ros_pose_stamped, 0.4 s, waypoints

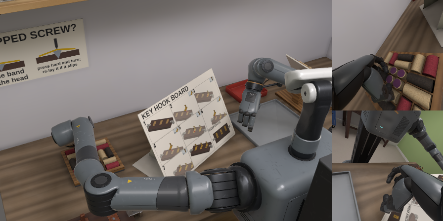R 430 -152 892, 0 -1 -100, -64 77 0, 19, tips 17 22 108, 26 71 110, 6 44 75, -13 40 67. L 643 435 792, 1 0 -100, -83 55 -1, 16, tips 17 -24 108, 26 -69 109, 6 -44 74, -13 -40 66. Base. Camera -441 627 1793, 72 -35 -60, -43 -90 1
right_pose: {position: {x: 0.4303, y: -0.1521, z: 0.8922}, orientation: {x: 0.341, y: -0.940, z: 0.002, w: 0.003}}
right_gripper: {position: 0.0188}
right_thumb: {thumb_x: 0.0172, thumb_y: 0.0221, thumb_z: 0.1080}
right_index: {index_x: 0.0261, index_y: 0.0708, index_z: 0.1095}
right_middle: {middle_x: 0.0056, middle_y: 0.0440, middle_z: 0.0749}
right_ring: {ring_x: -0.0131, ring_y: 0.0402, ring_z: 0.0665}
left_pose: {position: {x: 0.6429, y: 0.4351, z: 0.7917}, orientation: {x: -0.474, y: 0.880, z: -0.002, w: 0.005}}
left_gripper: {position: 0.0162}
left_thumb: {thumb_x: 0.0169, thumb_y: -0.0235, thumb_z: 0.1080}
left_index: {index_x: 0.0260, index_y: -0.0687, index_z: 0.1087}
left_middle: {middle_x: 0.0056, middle_y: -0.0437, middle_z: 0.0738}
left_ring: {ring_x: -0.0131, ring_y: -0.0403, ring_z: 0.0661}
base: {forward: 0.0000, left: 0.0000, turn_left: 0.000}

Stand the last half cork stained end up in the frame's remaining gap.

right_pose: {position: {x: 0.4302, y: -0.1522, z: 0.8923}, orientation: {x: 0.341, y: -0.940, z: 0.002, w: 0.003}}
right_gripper: {position: 0.0190}
right_thumb: {thumb_x: 0.0171, thumb_y: 0.0221, thumb_z: 0.1080}
right_index: {index_x: 0.0264, index_y: 0.0715, index_z: 0.1095}
right_middle: {middle_x: 0.0056, middle_y: 0.0440, middle_z: 0.0750}
right_ring: {ring_x: -0.0133, ring_y: 0.0402, ring_z: 0.0666}
left_pose: {position: {x: 0.6341, y: 0.4292, z: 0.8412}, orientation: {x: -0.474, y: 0.881, z: -0.002, w: 0.005}}
left_gripper: {position: 0.0195}
left_thumb: {thumb_x: 0.0169, thumb_y: -0.0206, thumb_z: 0.1070}
left_index: {index_x: 0.0260, index_y: -0.0717, index_z: 0.1086}
left_middle: {middle_x: 0.0056, middle_y: -0.0436, middle_z: 0.0742}
left_ring: {ring_x: -0.0133, ring_y: -0.0403, ring_z: 0.0666}
base: {forward: 0.0000, left: -0.0001, turn_left: 0.000}
